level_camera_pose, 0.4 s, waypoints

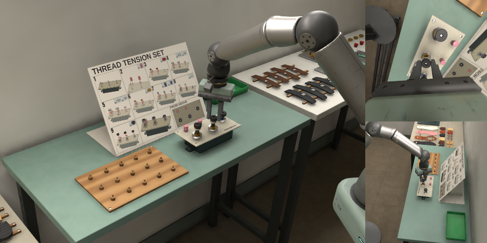R 137 726 1292, 0 100 0, -95 0 31, 24. Base. Camera 1685, 2 50 86, 100 -4 0
R534681573500600500405500531024 B500500500

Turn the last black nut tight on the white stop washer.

R534682572500600500463500593018
